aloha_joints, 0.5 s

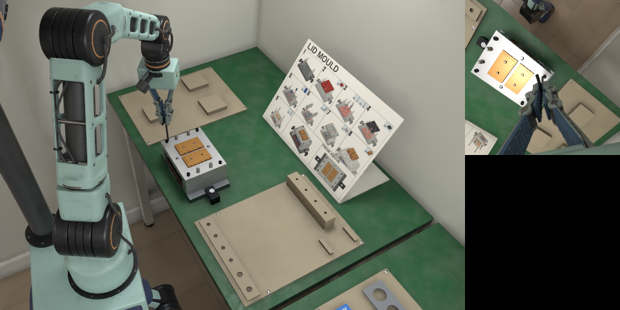R joints -67 21 -9 103 3 56 -7, 266 402 180, 1 -1 -100, -90 44 -1, 4. Torso joints 336. Base. Camera 115 -566 1059, 23 64 -73, 94 -33 1
[-1.176, 0.370, -0.159, 1.803, 0.054, 0.984, -0.116, 0.03, 0.336, 0.000, 0.000, 0.000]

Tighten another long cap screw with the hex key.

[-1.013, 0.382, 0.048, 1.782, -0.035, 0.986, -1.198, 0.00, 0.337, 0.000, 0.000, 0.000]
